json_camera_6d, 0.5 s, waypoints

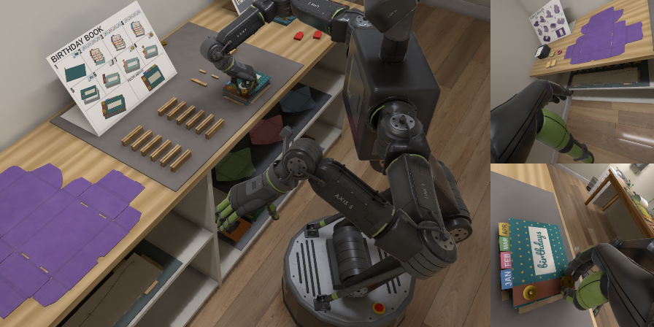R -5 -259 1799, 1 68 73, 97 -20 16, 16, tips 16 32 124, 24 64 125, 6 62 125, -10 41 57, -22 41 51. L 7 117 1115, 2 68 73, 100 -4 1, 96, tips 15 12 123, 21 -106 124, 4 -106 125, -13 -107 122, -28 -104 102. Base. Camera 1990, -2 -69 -73
{"right": {"position": [-0.005, -0.259, 1.799], "rotation": [-0.255, -0.703, 0.664, 0.967, -0.196, 0.164], "gripper": 0.016, "thumb": [0.016, 0.032, 0.124], "index": [0.024, 0.064, 0.125], "middle": [0.006, 0.062, 0.125], "ring": [-0.010, 0.041, 0.057], "little": [-0.022, 0.041, 0.051]}, "left": {"position": [0.007, 0.117, 1.115], "rotation": [-0.036, -0.730, 0.683, 0.999, -0.037, 0.012], "gripper": 0.096, "thumb": [0.015, 0.012, 0.123], "index": [0.021, -0.106, 0.124], "middle": [0.004, -0.106, 0.125], "ring": [-0.013, -0.107, 0.122], "little": [-0.028, -0.104, 0.102]}, "base": [0.000, 0.000, 0.000]}

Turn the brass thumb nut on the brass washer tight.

{"right": {"position": [-0.003, -0.259, 1.800], "rotation": [0.781, -0.459, 0.422, 0.624, 0.563, -0.542], "gripper": 0.002, "thumb": [0.015, 0.044, 0.120], "index": [0.022, 0.058, 0.123], "middle": [0.006, 0.058, 0.123], "ring": [-0.010, 0.043, 0.056], "little": [-0.021, 0.042, 0.051]}, "left": {"position": [0.007, 0.117, 1.115], "rotation": [-0.035, -0.730, 0.682, 0.999, -0.036, 0.013], "gripper": 0.096, "thumb": [0.015, 0.012, 0.123], "index": [0.021, -0.106, 0.124], "middle": [0.004, -0.106, 0.125], "ring": [-0.013, -0.107, 0.122], "little": [-0.028, -0.104, 0.102]}, "base": [0.000, 0.000, 0.000]}
